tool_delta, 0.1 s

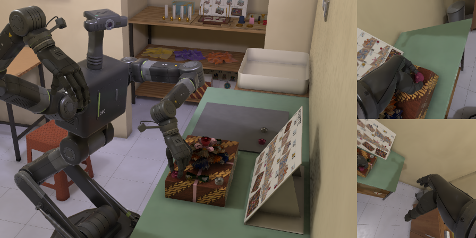R -290 495 1117, 0 100 0, 87 0 -49, 96, tips 15 -12 123, 21 106 124, 4 106 125, -13 107 122, -28 104 102. L 2 887 1334, 0 100 0, -58 0 81, 15, tips 15 -26 124, 16 -66 125, 7 -45 62, -10 -43 55, -22 -42 51. Base. Camera 977, 1 45 89, 100 -1 0

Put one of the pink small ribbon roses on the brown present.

R500500500 L500500500500500500504t500503500i500497500m500501501r500501500l500500500 B500500500
